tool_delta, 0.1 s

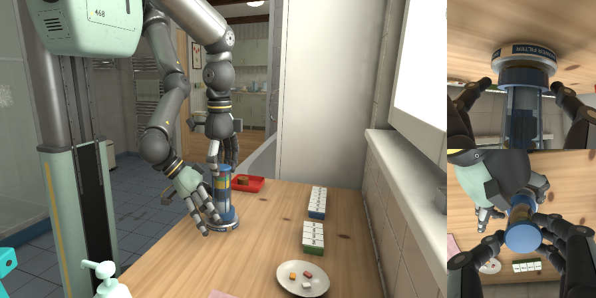R -8 227 662, 2 100 1, 37 -1 93, 44, tips 0 -29 143, 23 22 145, 0 33 146, -23 23 145. L -15 341 661, 71 71 -5, 7 0 100, 83, tips 0 51 145, 23 -102 129, 0 -50 147, -23 -102 129. Base. Camera 385, 0 25 97, 100 0 0

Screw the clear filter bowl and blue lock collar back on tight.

R503499510501501500485t500536484i500485496m500474493r500484495 L500500501500500500501t500501500i500500500m500500500r500501501 B500500500
